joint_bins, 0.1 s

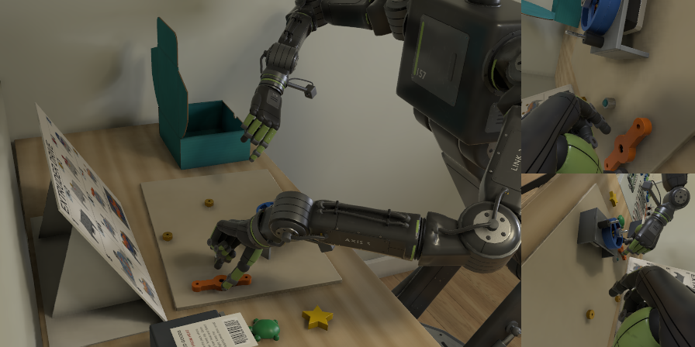R joints 62 72 -83 127 60 -33 -31, 426 -192 920, 54 -6 -84, 11 99 0, 57, tips 15 -2 124, 15 96 126, 6 43 74, -10 40 66, -21 39 59. L joints 46 36 -53 80 79 -50 -80, 577 138 837, 51 -2 -86, 5 100 1, 29, tips 15 -16 124, 15 -77 125, 6 -43 74, -10 -40 66, -22 -39 59. Torso joints 445. Base. Camera 826 994 1529, -30 -83 -48, -95 32 5

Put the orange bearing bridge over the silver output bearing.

128 128 128 128 128 128 128 151 128 128 128 128 128 128 128 128 128 128 128 128 128 128 128 127 128 128 128 128 129 127 76 128 128 128 128 128 128 128 128 128 128 128 128 128 128 128 128 128 128 128
